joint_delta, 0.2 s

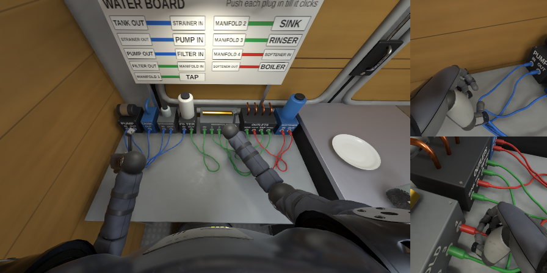R joints 20 12 -27 84 -13 -88 134, 582 -229 35, 52 18 -84, -12 -95 -27, 0, tips 17 37 106, 19 54 108, 7 43 68, -10 40 60, -21 40 54. L joints -5 12 -13 126 -34 -100 105, 441 300 144, 51 0 -86, 0 -100 0, 13, tips 18 -27 106, 17 -67 107, 6 -43 74, -10 -41 66, -21 -40 59. Torso joints 800. Base. Head -6 54. Camera 122 -8 702, 58 -6 -81, -11 -99 0

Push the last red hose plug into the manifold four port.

R520494502471502511496500t503519488i504482487m500500497r500501498l500500498 L503499500496501500499501t499500500i500500500m500500500r500500500l500500500 E500500
